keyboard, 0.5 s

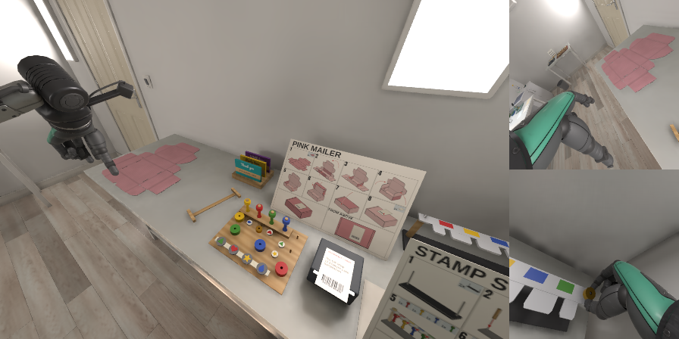R 772 439 219, 0 100 1, 68 -1 74, 11, tips 15 28 125, 15 64 126, 6 44 74, -10 40 66, -21 39 60. L -388 241 367, 0 100 1, 84 1 -55, 96, tips 15 12 123, 24 -106 124, 6 -107 125, -10 -40 66, -21 -39 59. Base. Head 9 31. Camera 568, -1 58 81, 100 1 0

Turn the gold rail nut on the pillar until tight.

R> a1 e5 j1 x11 thumb 1 12 -4 index 2 -11 -3 middle 0 0 -5 ring 0 0 -4 little 1 1 -5
